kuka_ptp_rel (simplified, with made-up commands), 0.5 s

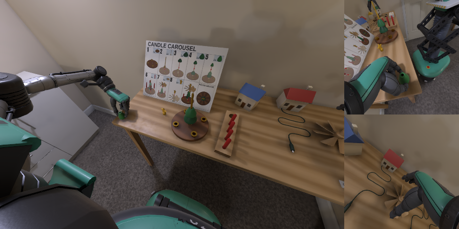R joints 101 75 -95 91 78 -52 20, 583 -419 132, 0 -1 -100, 100 1 0, 96, tips 15 -12 123, 21 106 124, 4 107 125, -13 107 122, -28 104 102. L joints 93 72 -110 65 137 -90 -89, 386 450 25, -40 -7 -91, -17 99 0, 17, tips 15 -23 124, 15 -68 125, 6 -43 67, -10 -40 60, -21 -40 54. Torso joints 227. Base. Head 23 42. Camera 139 33 473, 58 29 -76, 38 -92 -6

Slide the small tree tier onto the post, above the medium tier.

L: PTP_REL {A1 1.54, A2 1.43, A3 1.15, A4 1.82, A5 -1.06, A6 -1.41, A7 1.95}
L: GRIP(3.7)
L: SET_thumb({thumb_x 0.5, thumb_y 6.8, thumb_z 1.2})
L: SET_index({index_x -0.4, index_y -6.1, index_z 1.5})
L: SET_middle({middle_x 0.0, middle_y -1.0, middle_z -0.7})
L: SET_ring({ring_x 0.1, ring_y -1.7, ring_z -0.5})
L: SET_little({little_x -0.3, little_y -1.0, little_z -1.9})
